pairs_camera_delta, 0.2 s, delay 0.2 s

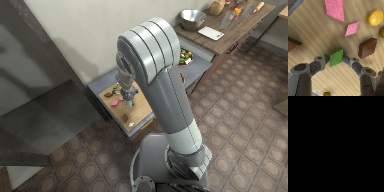R -101 38 852, 0 49 87, -2 -87 49, 31, tips 0 -28 177, 30 125 157, 0 26 179, -30 125 157. Camera 783, 0 -54 -84

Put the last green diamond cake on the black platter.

position x=+0 y=-4 z=-6 grip=-15 thumb thumb_x=+0 thumb_y=+1 thumb_z=-1 index index_x=+0 index_y=-9 index_z=+7 middle middle_x=+0 middle_y=-5 middle_z=-2 ring ring_x=+0 ring_y=-8 ring_z=+7
